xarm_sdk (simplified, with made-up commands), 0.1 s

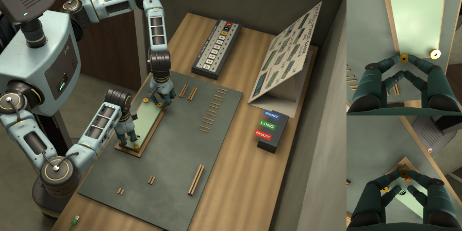R 359 -99 65, 0 0 -100, -65 76 0, 15, tips 18 -16 131, 19 15 131, -19 15 131, -19 -15 131. L 443 104 63, 0 1 -100, -96 29 0, 13, tips 19 14 131, 19 -15 131, -19 -6 128, -19 6 128. Base. Camera 716 -782 1199, -15 58 -80, 97 25 0
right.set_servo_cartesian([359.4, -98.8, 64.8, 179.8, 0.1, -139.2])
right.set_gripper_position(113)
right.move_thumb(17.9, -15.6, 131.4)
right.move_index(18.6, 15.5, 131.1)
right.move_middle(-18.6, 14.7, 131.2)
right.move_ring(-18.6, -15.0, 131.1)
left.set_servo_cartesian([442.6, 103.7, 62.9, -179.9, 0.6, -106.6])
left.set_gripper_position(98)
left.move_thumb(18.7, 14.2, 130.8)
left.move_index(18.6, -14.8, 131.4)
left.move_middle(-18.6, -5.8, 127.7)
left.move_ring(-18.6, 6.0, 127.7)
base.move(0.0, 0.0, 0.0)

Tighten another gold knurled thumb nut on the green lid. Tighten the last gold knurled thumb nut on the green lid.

right.set_servo_cartesian([363.9, -108.1, 64.3, 179.8, 0.0, -172.7])
right.set_gripper_position(2)
right.move_thumb(18.0, -11.2, 130.2)
right.move_index(18.6, 8.5, 129.1)
right.move_middle(-18.6, 14.9, 131.2)
right.move_ring(-18.6, -15.0, 131.2)
left.set_servo_cartesian([451.8, 96.4, 63.3, -180.0, 0.5, -140.1])
left.set_gripper_position(4)
left.move_thumb(18.7, 2.4, 126.0)
left.move_index(18.6, 4.7, 123.0)
left.move_middle(-18.6, 1.8, 123.9)
left.move_ring(-18.6, -1.6, 123.8)
